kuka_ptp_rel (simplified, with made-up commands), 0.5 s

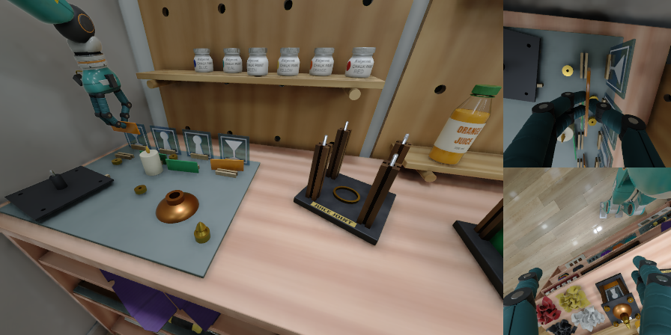R joints 112 108 -75 133 121 -97 -39, 269 -327 386, 0 0 -100, 0 100 0, 126, tips 0 -75 146, 12 74 147, -12 74 147. L joints 65 108 -101 73 -54 51 -5, 280 727 138, 9 5 -99, 87 48 10, 0, tips 0 9 145, 12 -8 146, -12 -7 147. Torso joints 481. Base. Head 45 32. Camera 171 63 318, 60 60 -53, 71 -71 0

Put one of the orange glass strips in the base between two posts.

R: PTP_REL {A1 -0.10, A2 0.13, A3 -0.09, A4 -0.11, A5 -0.09, A6 0.05, A7 -0.28}
L: PTP_REL {A1 0.56, A2 0.61, A3 0.71, A4 0.98, A5 -1.34, A6 0.73, A7 1.30}
SET_base({forward 0.5, left -0.9, turn_left 0.00})
